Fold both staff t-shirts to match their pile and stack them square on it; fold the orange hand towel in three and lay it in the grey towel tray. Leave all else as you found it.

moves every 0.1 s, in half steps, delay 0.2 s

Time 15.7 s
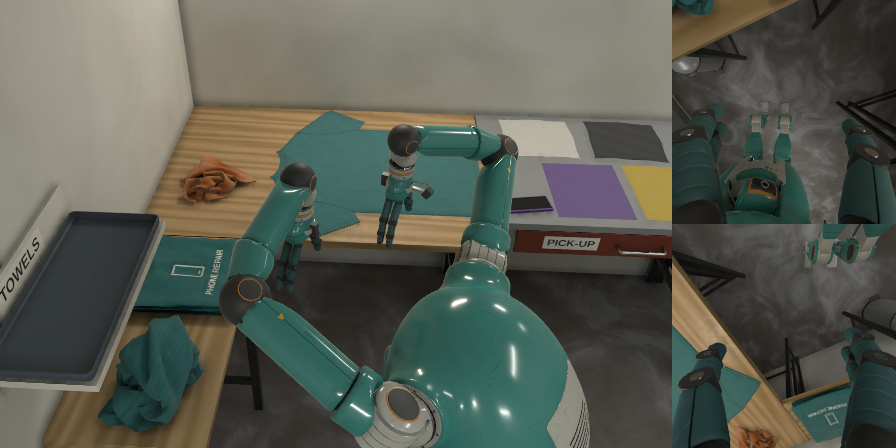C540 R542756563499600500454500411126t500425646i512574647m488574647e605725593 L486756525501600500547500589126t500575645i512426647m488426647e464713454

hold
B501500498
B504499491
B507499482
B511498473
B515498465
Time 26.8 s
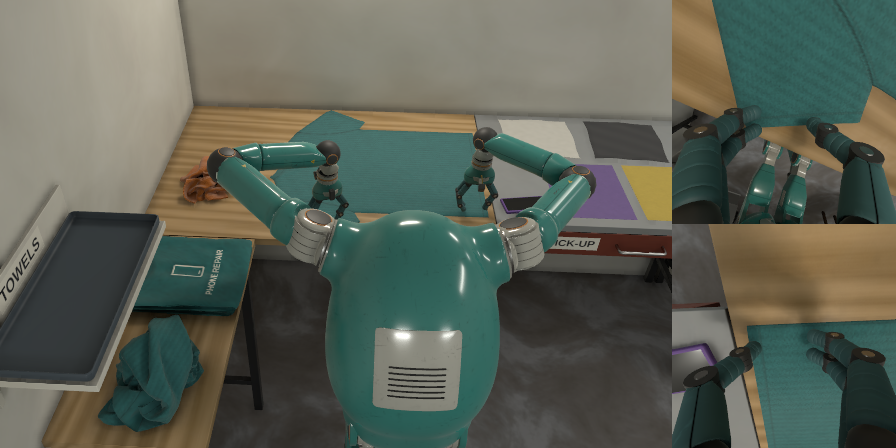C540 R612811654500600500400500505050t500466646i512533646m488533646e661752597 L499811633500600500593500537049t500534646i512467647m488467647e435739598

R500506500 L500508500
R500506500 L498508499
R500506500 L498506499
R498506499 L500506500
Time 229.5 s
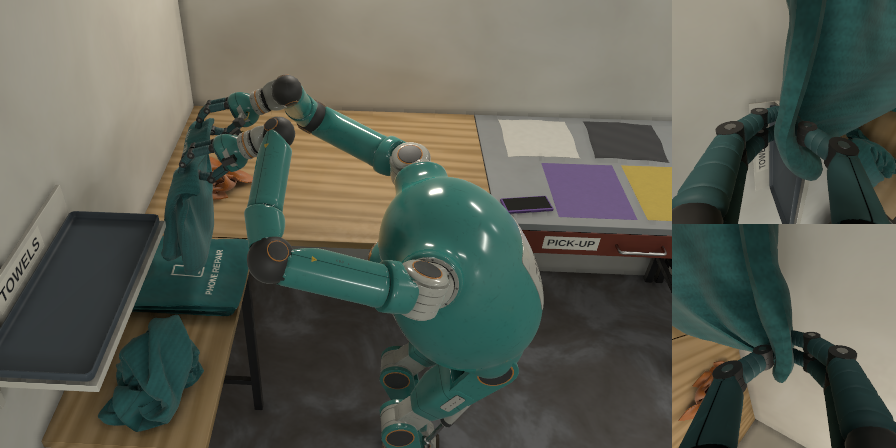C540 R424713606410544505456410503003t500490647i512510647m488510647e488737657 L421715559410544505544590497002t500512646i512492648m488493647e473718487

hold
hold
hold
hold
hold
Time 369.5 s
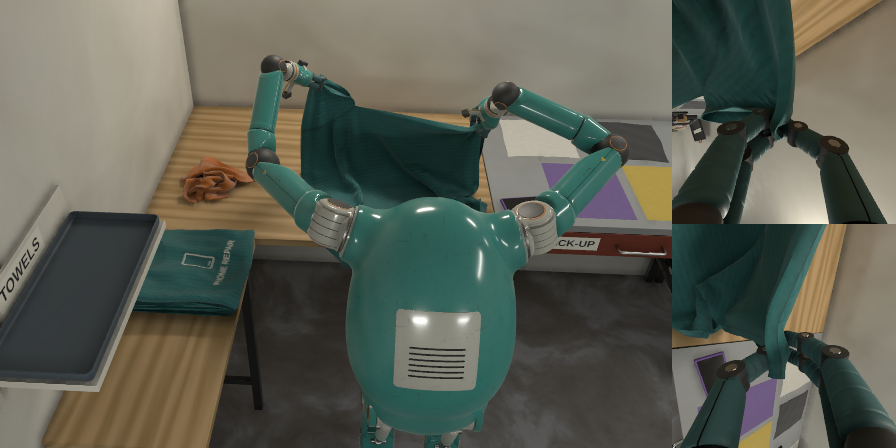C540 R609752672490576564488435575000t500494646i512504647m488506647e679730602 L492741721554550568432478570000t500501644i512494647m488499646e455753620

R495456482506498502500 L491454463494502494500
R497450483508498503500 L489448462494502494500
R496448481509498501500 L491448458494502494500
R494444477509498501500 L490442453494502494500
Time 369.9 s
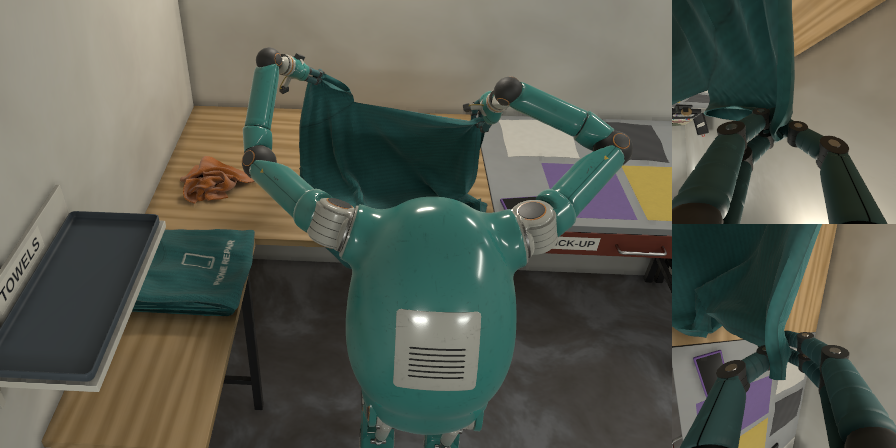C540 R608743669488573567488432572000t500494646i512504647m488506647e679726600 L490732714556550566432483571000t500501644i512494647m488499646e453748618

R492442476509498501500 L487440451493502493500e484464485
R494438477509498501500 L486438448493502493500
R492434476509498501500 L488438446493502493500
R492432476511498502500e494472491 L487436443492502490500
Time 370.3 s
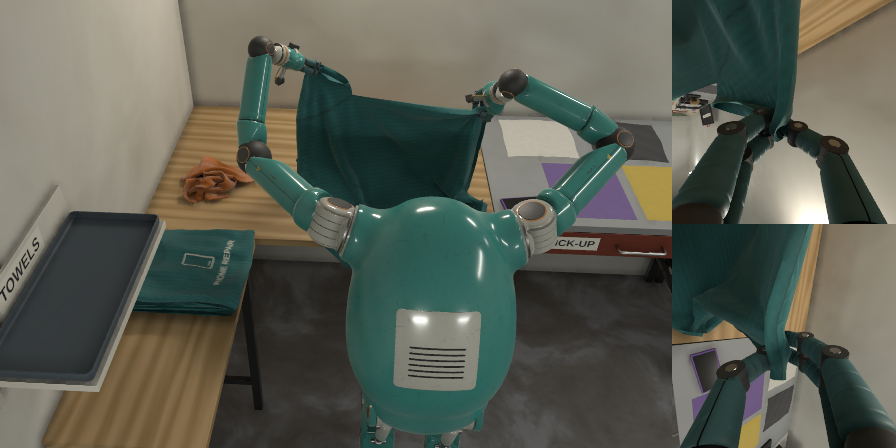C540 R607731664486568572487427567000t500494646i512504647m488506647e679722598 L488719704559551562432490573000t500501644i512494647m488499646e450742614

R490432475511498502500e495470489 L485438442492502490500
R492432473509498501500 L485438440493502493500
R492432473509498501500 L483436439496502495500
R492432473509498501500 L485440440498504496500
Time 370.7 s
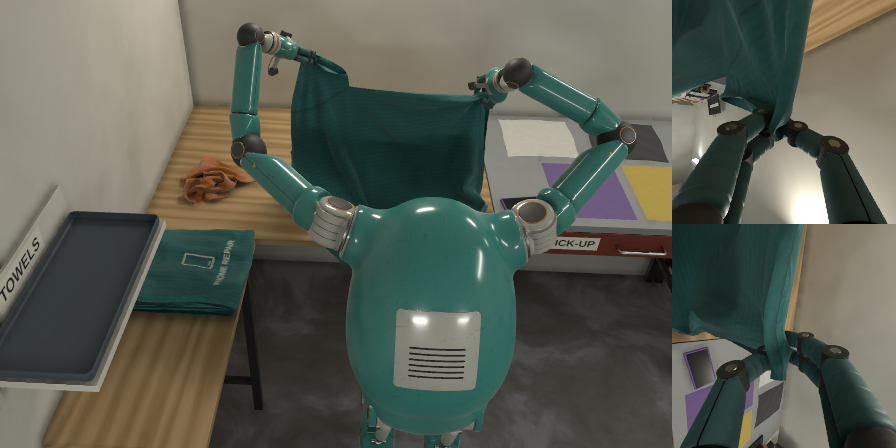C540 R605714658484562577487422561000t500494646i512504647m488506647e677716597 L485704690564550559433498574000t500501644i512494647m488499646e448735611

R489432473509496504500 L486440438499504497500
R489432473508496503500 L484442437501506498500
R490434475509498501500 L483446439
R490436475509498501500 L484448441501504498500
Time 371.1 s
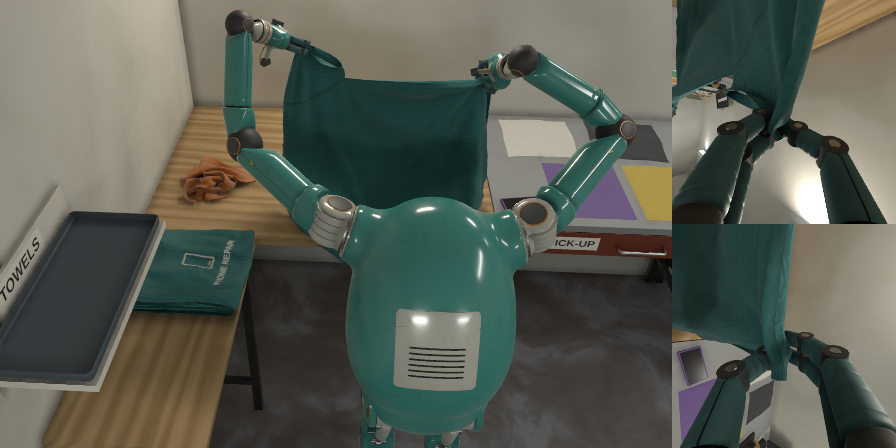C540 R603701652481557580488418556000t500494646i512504647m488506647e674711597 L482693678566549557435500576000t500501644i512494647m488499646e446728608

R489438476508498503500 L486450441501504498500e492466476
R489442476508498503500e484470492 L485452442501504498500e489464469
R491446477506498502500 L486456445499504497500e489464466
R492448480506498502500 L486460448499504497500e493468471
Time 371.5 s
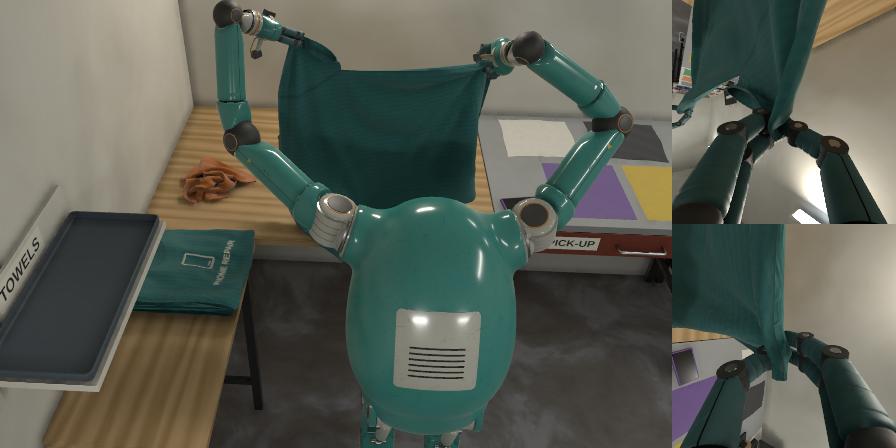C540 R601686646479552583488415550000t500494646i512504647m488506647e670705596 L479680664568548555437500578000t500501644i512494647m488499646e445721603

R490452482506498502500 L488464453501504498500e497474479
R492456483507500500500 L489468459e499474483
R494462484506500502500 L488472463500502500500e499476480
R497478491 L494482477e499484487
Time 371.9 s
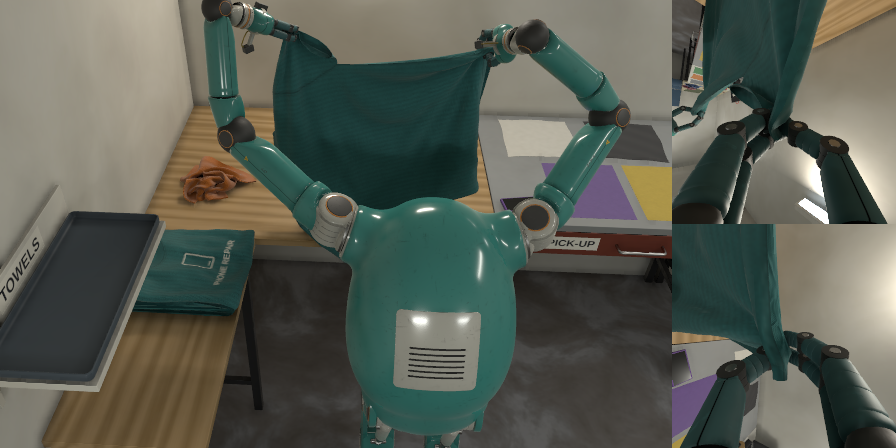C540 R599677642478549584488413547000t500494646i512504647m488506647e667699595 L476673655570547554439500579000t500501644i512494647m488499646e444715597

R498490496 L498494492
hold
R501502503
hold
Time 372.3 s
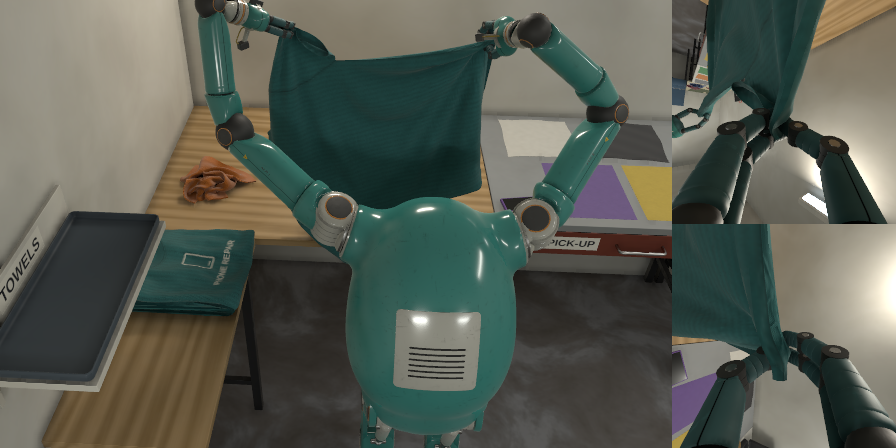C540 R598673641477547585488412545000t500494646i512504647m488506647e665698594 L475670651570547553440500580000t500501644i512494647m488499646e443713596

hold
L501498498
R501500498
hold
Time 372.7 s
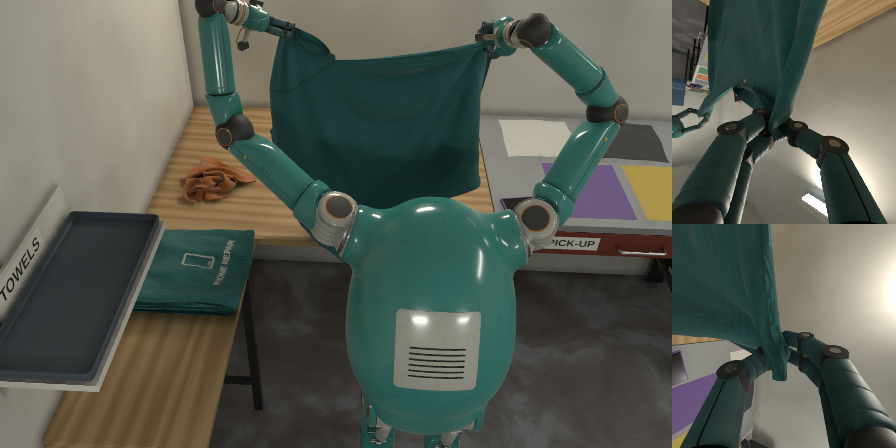C540 R598673641477547585488412545000t500494646i512504647m488506647e666698594 L475670650570547553440500580000t500501644i512494647m488499646e443713596

hold
hold
hold
B493500500
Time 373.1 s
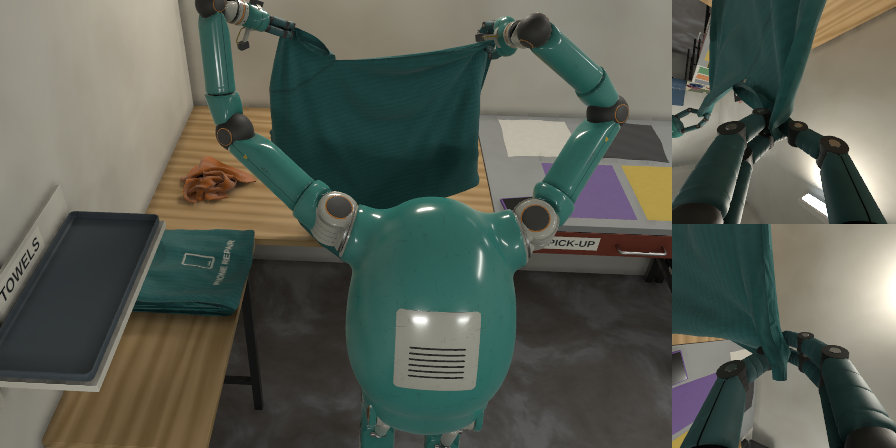C540 R599673641477547585488412545000t500494646i512504647m488506647e666698594 L475670650570547553440500580000t500501644i512494647m488499646e444713596

B481500500
L498496492 B466500500
B453500500
B445500500
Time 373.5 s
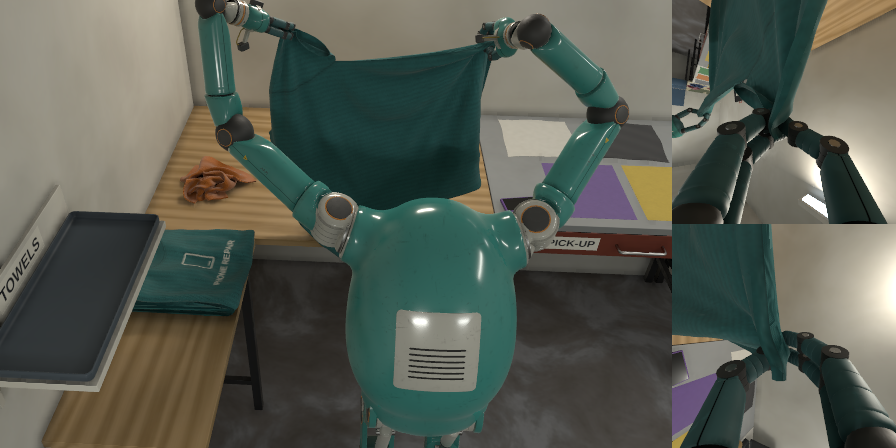C540 R598673637477547585488412546000t500494646i512504647m488506647e665698587 L475671647570548553440500580000t500501644i512494647m488499646e443713588

B442500501
B444500501
B451500500
B462499500
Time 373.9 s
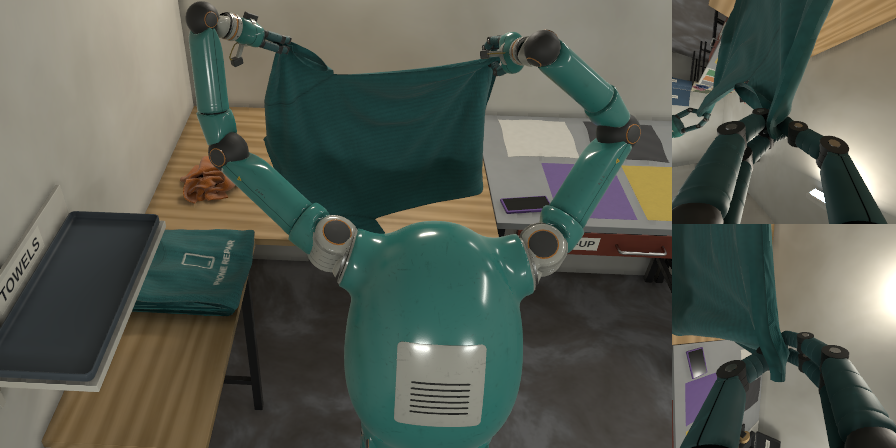C540 R597673612477547585488412545000t500494646i512504647m488506647e664698563 L473670621570547553440500580000t500501644i512494647m488499646e442713564

B476499500
R502504511500500500500 B490500500
hold
R499502509
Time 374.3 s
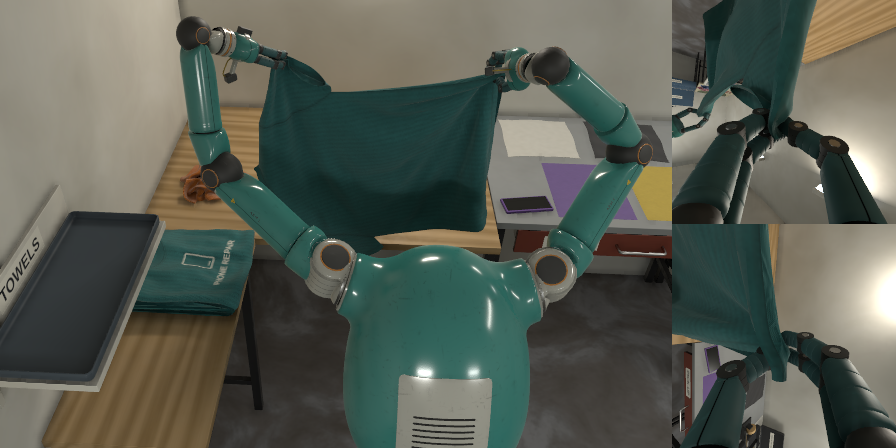C540 R597672596477546586488411545000t500494646i512504647m488506647e664698551 L473669606570547554439500580000t500501644i512494647m488499646e441713552

hold
hold
hold
hold
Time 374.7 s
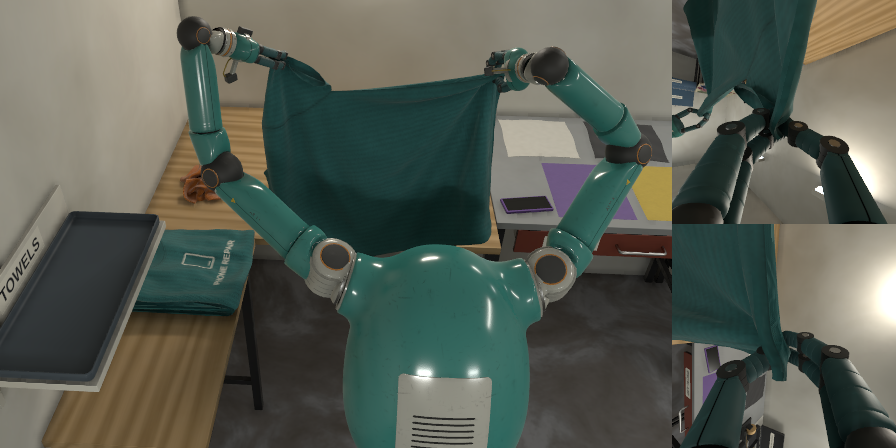C540 R596673598477547585488412545000t500494646i512504647m488506647e664698552 L473670608570547553439500580000t500501644i512494647m488499646e441713553

hold
hold
hold
hold
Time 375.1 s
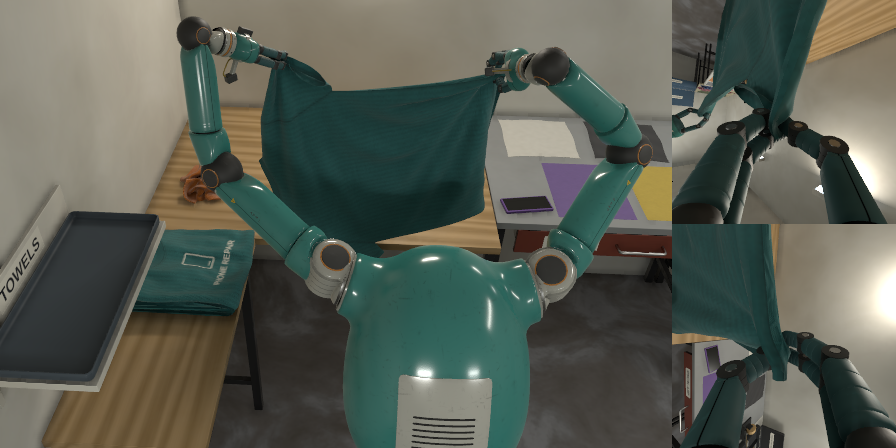C540 R596673598477547586488412545000t500494646i512504647m488506647e664698551 L473670607570547553439500580000t500501644i512494647m488499646e441713553

hold
hold
hold
hold
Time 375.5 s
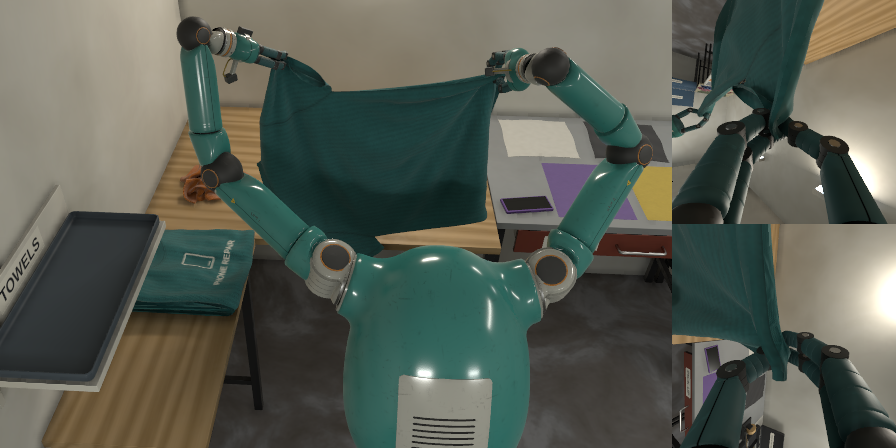C540 R596673598477547586488412545000t500494646i512504647m488506647e664698551 L473670607570547553439500580000t500501644i512494647m488499646e441713553

hold
hold
hold
hold
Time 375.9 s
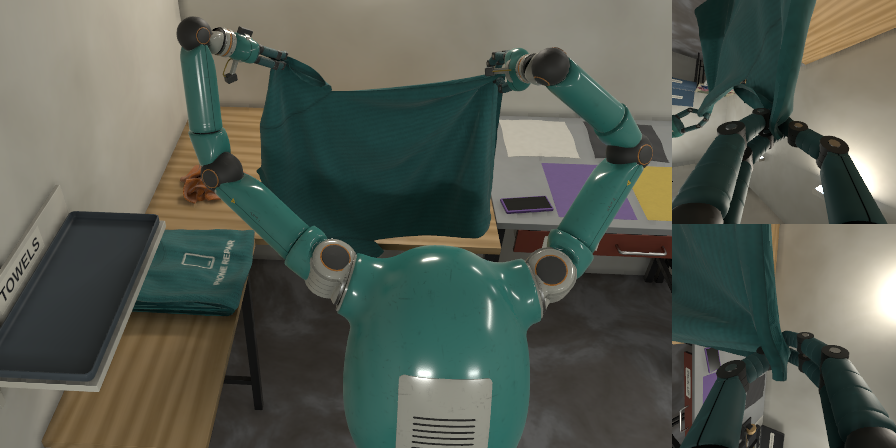C540 R596673598477547586488412545000t500494646i512504647m488506647e664698551 L473670607570547553439500580000t500501644i512494647m488499646e441713553

hold
hold
hold
hold
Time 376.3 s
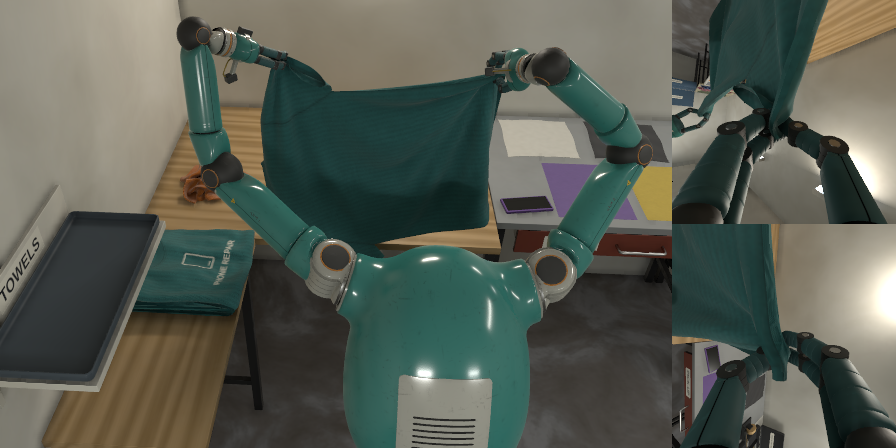C540 R596673598477547586488412545000t500494646i512504647m488506647e664698551 L473670607570547553439500580000t500501644i512494647m488499646e441713553

hold
hold
hold
hold
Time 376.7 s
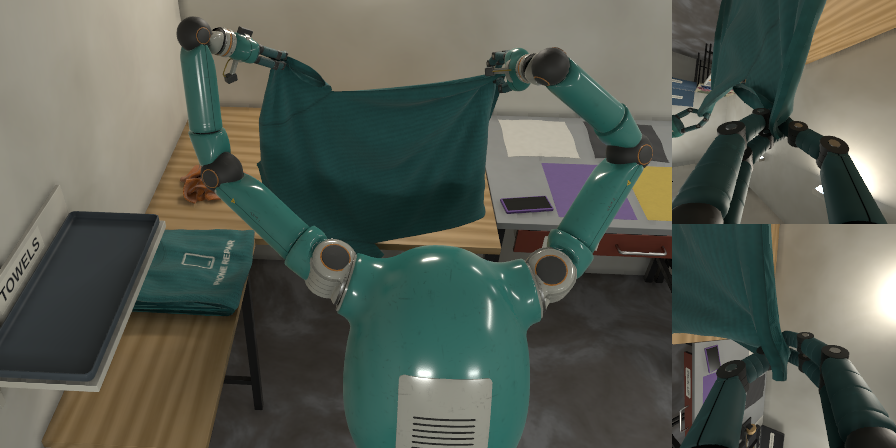C540 R596673598477547586488412545000t500494646i512504647m488506647e664698551 L473670607570547553439500580000t500501644i512494647m488499646e441713553

hold
hold
hold
hold
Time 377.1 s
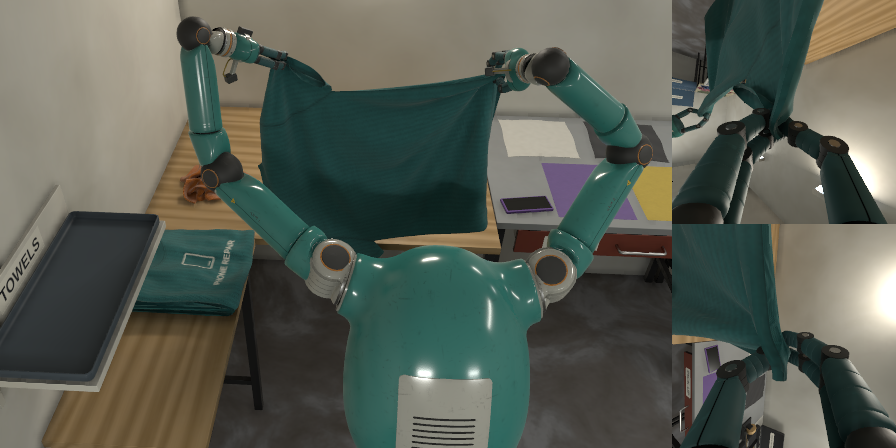C540 R596673598477547586488412545000t500494646i512504647m488506647e664698551 L473670607570547553439500580000t500501644i512494647m488499646e441713553

hold
hold
hold
hold
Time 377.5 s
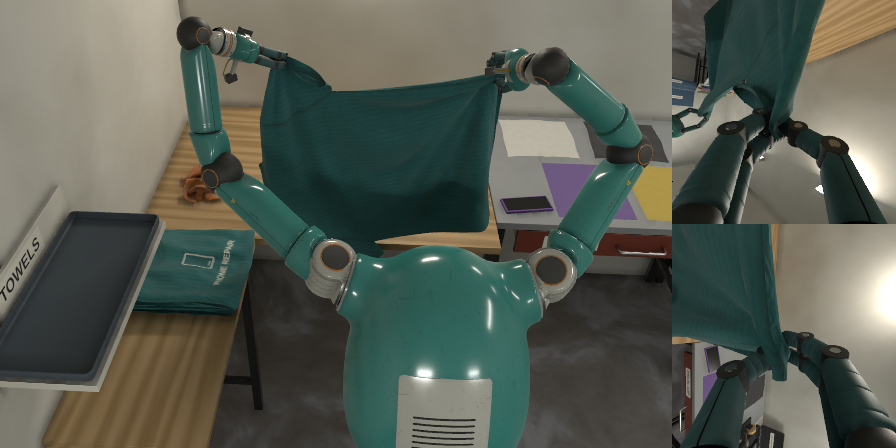C540 R596673598477547586488412545000t500494646i512504647m488506647e664698551 L473670607570547553439500580000t500501644i512494647m488499646e441713553

hold
hold
hold
hold
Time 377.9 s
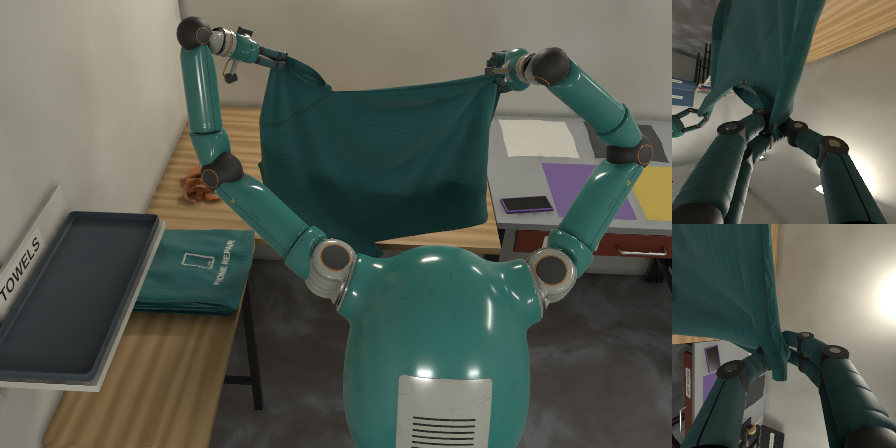C540 R596673598477547586488412545000t500494646i512504647m488506647e664698551 L473670607570547553439500580000t500501644i512494647m488499646e441713553

hold
hold
hold
hold
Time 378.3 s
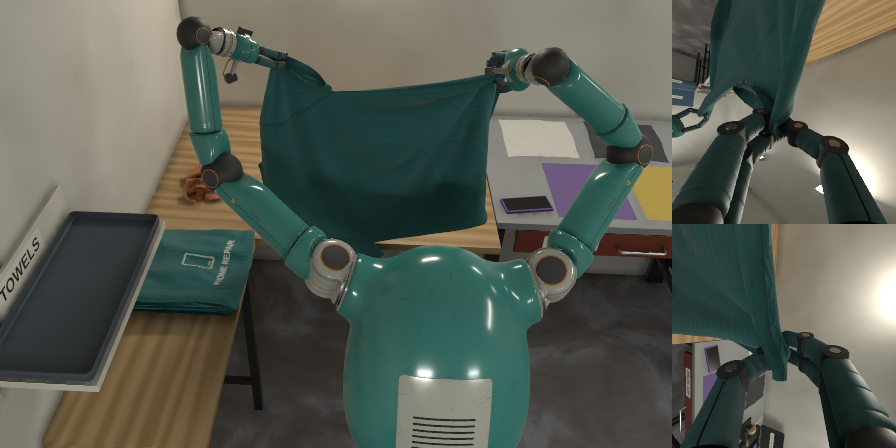C540 R596673598477547586488412545000t500494646i512504647m488506647e664698551 L473670607570547553439500580000t500501644i512494647m488499646e441713553

hold
hold
hold
hold
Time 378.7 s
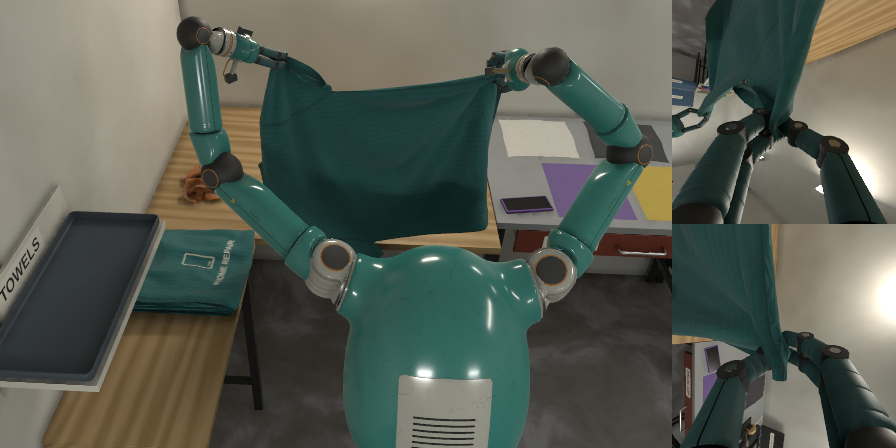C540 R596673598477547586488412545000t500494646i512504647m488506647e664698551 L473670607570547553439500580000t500501644i512494647m488499646e441713553

hold
R501518496494502498500 L502518497499500502500
R500536493488506500500 L502534494
R498546492485508497500 L499544494498500503500
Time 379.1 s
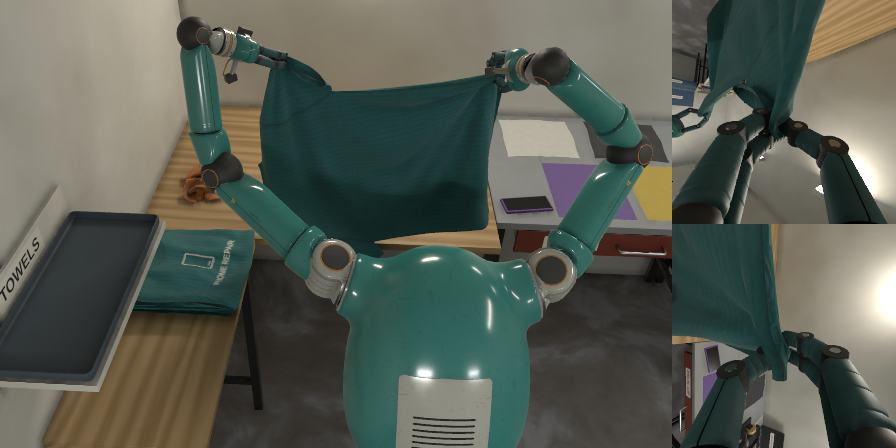C540 R596673598477547585488412545000t500494646i512504647m488506647e664698551 L473670607570547553440500580000t500501644i512494647m488499646e440714552

R499548490483508496500 L500548493
R499554490481508497500 L501552491496502502500
R499558490479510498500e505500496 L501554491495502504500
R499562490478510497500e508496488 L500556493497500505500
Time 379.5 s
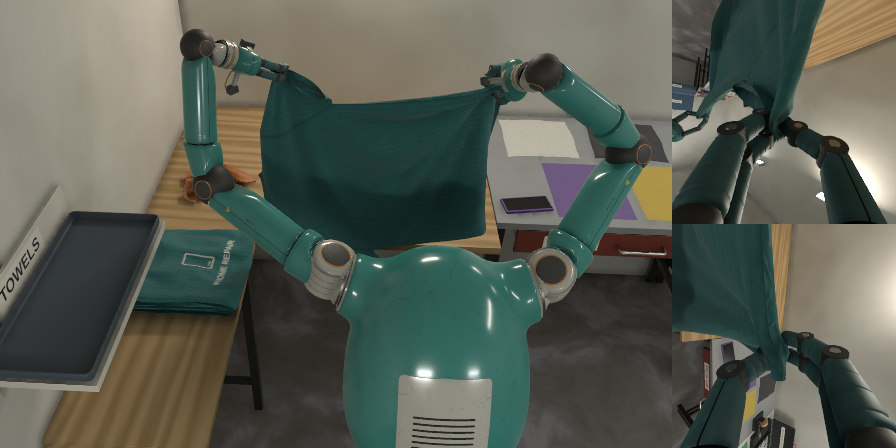C540 R596685595484558580490419557000t500494646i512504647m488506647e664699553 L473682605569550552439500580000t500501644i512494647m488499646e434722546

R499562490478510497500e503500495 L500558493497500505500e468514429
R498564492476510496500 L501560491497502505500e472490405
R500566493476510496500 L502560494497502505500e484464386
R499566494476512496500e498502503 L502562497497500505500e498454394
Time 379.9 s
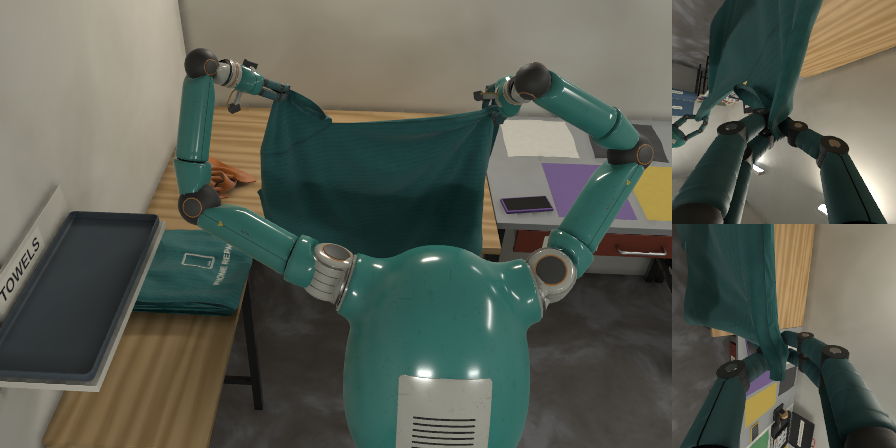C540 R596697594490569571492428569000t500494646i512504647m488506647e664699552 L473693604567553551440500580000t500501644i512494647m488499646e427724531

R502568497473514497500e499500502 L499562497497500505500e506464418
R501566498477518499500e497504508 L498560499495500504500
R499566502480522501500 L497558501496502502500
R499568502482526505500 L497560501498502503500
